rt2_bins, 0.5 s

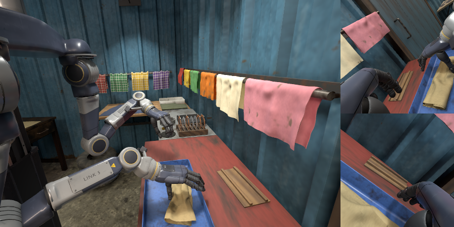R 440 -8 859, 36 0 -93, 93 0 36, 96, tips 15 -13 123, 21 104 125, 4 106 125, -13 106 122, -27 101 104. L 389 222 978, 27 -32 -91, -59 69 -42, 52, tips 15 -13 124, 24 -80 125, 7 -81 125, -10 -40 66, -21 -39 60. Base. Camera 357 -478 1290, 9 95 -29, 99 -11 -5

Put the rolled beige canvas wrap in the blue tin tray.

0 146 128 128 128 128 128 0 128 128 128 128 128 128 128 128 128 128 128 128 128 128 128 128 128 128 128 128 128 115 128 128 128 128 128 128 128 128 128 128 128 128 128 128 128 128 128 128
